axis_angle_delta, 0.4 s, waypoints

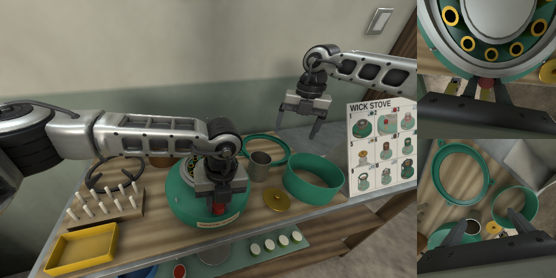R 502 -356 183, 0 0 -100, -59 -81 0, 90. L 351 -77 83, 0 0 -100, -4 -100 0, 33. Base. Camera 127 -15 453, 81 -14 -58, -17 -99 0

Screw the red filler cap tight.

right position: 0.0 0.0 0.0
left position: 0.0 0.1 0.0; rotation: 0.00 0.00 -1.00 26.4; gripper: 4.7
base: 0.0 0.0 0.0
